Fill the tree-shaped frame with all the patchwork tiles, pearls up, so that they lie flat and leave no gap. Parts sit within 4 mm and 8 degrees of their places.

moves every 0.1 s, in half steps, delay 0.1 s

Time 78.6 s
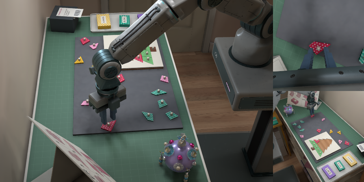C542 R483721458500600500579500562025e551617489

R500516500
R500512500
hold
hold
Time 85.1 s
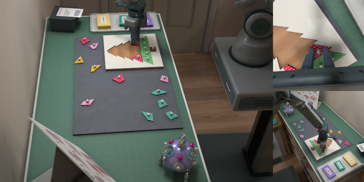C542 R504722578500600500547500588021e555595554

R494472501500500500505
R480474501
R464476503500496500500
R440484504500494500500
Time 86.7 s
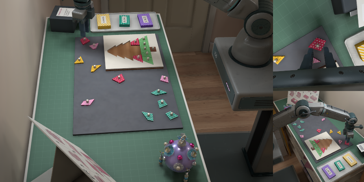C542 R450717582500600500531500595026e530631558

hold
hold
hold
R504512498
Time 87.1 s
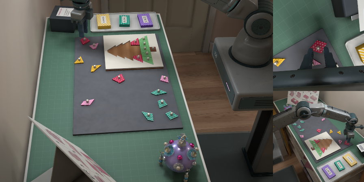C542 R449718582500600500531500595026e530631558

R506526497
R504528498
R500522500
R500516500
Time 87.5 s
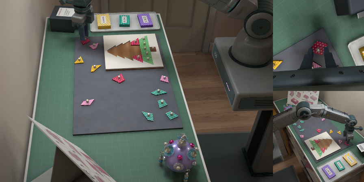C542 R450723582500600500531500595026e529633558

R500512500
hold
hold
R500500500500500498482
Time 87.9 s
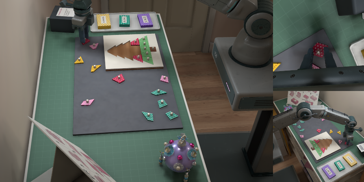C542 R450724582500600500531500595026e529634558

hold
hold
R500500500500500502497
hold
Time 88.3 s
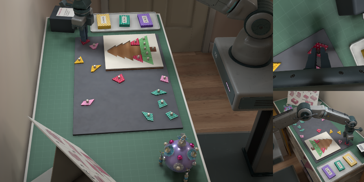C542 R450724582500600500531500595009e529634558

R500500500500500500497
hold
hold
R500490500
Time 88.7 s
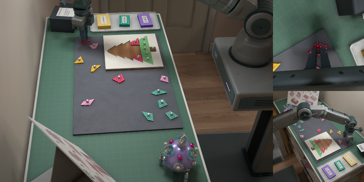C542 R450724582500600500531500595009e529634558

R502480500
R502470500500498500500
R506464499500496500500
R520464496500492500500
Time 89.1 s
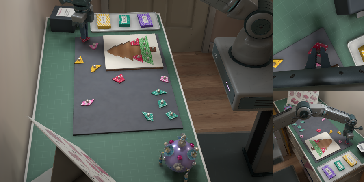C542 R450719582500600500530500595009e530630558

R539470491500484500500
R561478486500474500500
R579486484500466500500
R596492478500458500500
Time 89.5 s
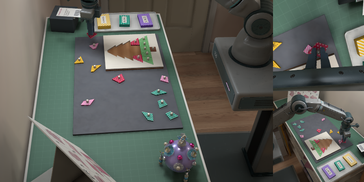C542 R462714579500600500512500599009e538615556

R608498474500454498500
R612500474500452498500
R612500476500452498500
R606502477500454498500
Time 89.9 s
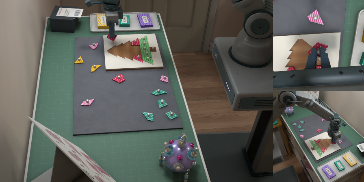C542 R485714573499600500477500597009e552599556

R596506478500458498500
R576512482498466498500
R557514487498476498500
R535512492500486498500
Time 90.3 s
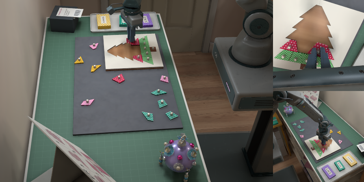C542 R503716569500600500452500587009e560592557

R518510496500492500500
hold
hold
R500500500
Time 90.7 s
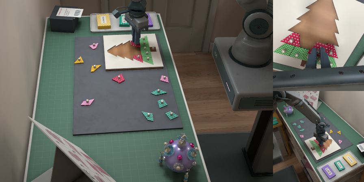C542 R505717569500600500450500586009e561591557

hold
hold
R500506500
R500514500
R502518500
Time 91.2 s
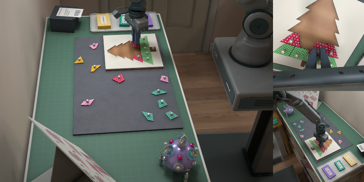C542 R505719568500600500450500586009e560592557

R500516500
R500512500
R500510500
R502508502
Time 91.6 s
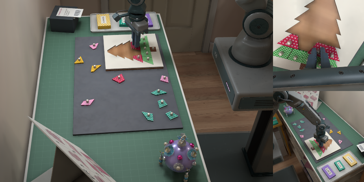C542 R505721568500600500450500586009e558594558

R502506504
hold
hold
hold
R500500500500500500511
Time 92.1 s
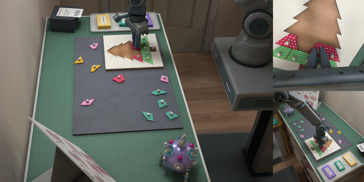C542 R505722569500600500450500586009e558594558

hold
hold
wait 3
R500494500
R500486498
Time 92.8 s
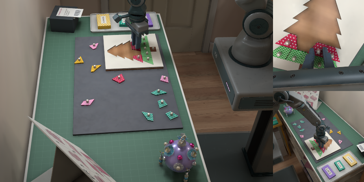C542 R505722569500600500450500586020e558594558

R500478496502502500500
R499472492502504498505
R493474477500512500500
R487478459500520500500
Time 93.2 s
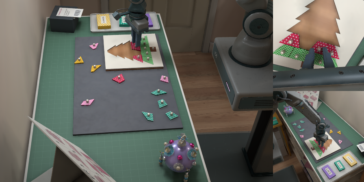C542 R505717568500600500452500588025e561591555

R479484432500534500500
R470490409500546500500
R466496387500556500500
R462500378500560500500
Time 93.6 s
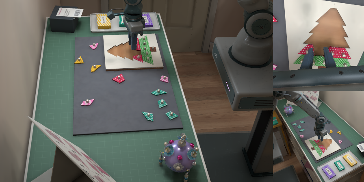C542 R500714551500600500478500598025e558591543

R463504380500560500500
R466508391500556502500
R473510413500546502500
R480510434500534500500
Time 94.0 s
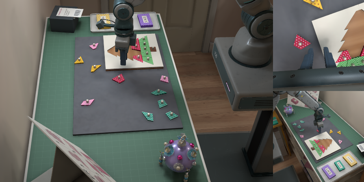C542 R492715527500600500520500598025e554595527

R489510461500520500500
R494510481500510500500
R497506494
hold
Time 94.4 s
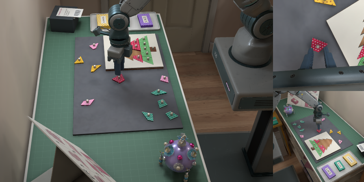C542 R489718519501600500534499594025e552598523

hold
hold
hold
R500512500
R500526500498500502500
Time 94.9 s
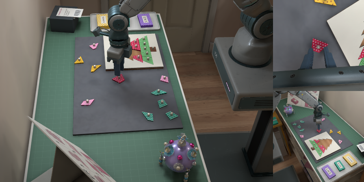C542 R489718519500600500534500594025e552598523

R498530500
R498524502
R500516500
R502510500
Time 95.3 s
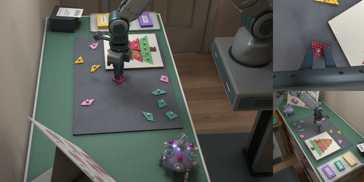C542 R489724519500600500534500594025e549600524

hold
R500502500
R500500500500500500482
R500500500
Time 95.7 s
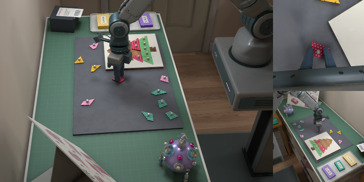C542 R489725519500600500534501594023e549601523

hold
hold
R500500500500500500497
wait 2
R500490500
R500480500
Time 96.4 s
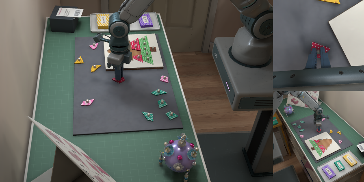C542 R489724519500600500534500594009e549600523

R500470502
R503464508500496498500
R508464519500488498500
R512468535500478500500
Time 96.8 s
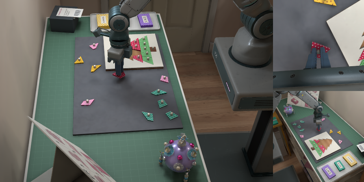C542 R490717521500600500530500595009e553597525

R521478556500464500500
R528488575500450500500
R536496590500440498500
R539500600500436498500
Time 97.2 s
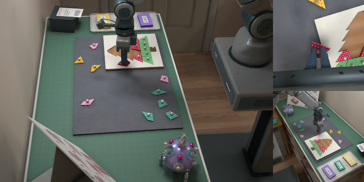C542 R496714536500600500495500600009e557592536

R537502598500436500500
R534506591500440500500
R527510571500452500500
R521514552500464500500
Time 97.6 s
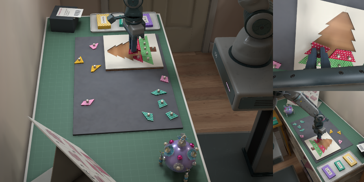C542 R503715555500600500454500589009e561590549

R512512531500478500500
R506510517502490500500
R503506506502496500500
hold
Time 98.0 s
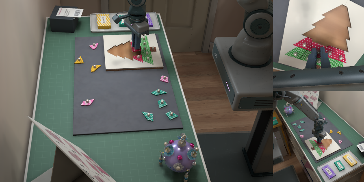C542 R505717560500600500445500583009e561591552

hold
hold
R498506500
R500512502
R500516502
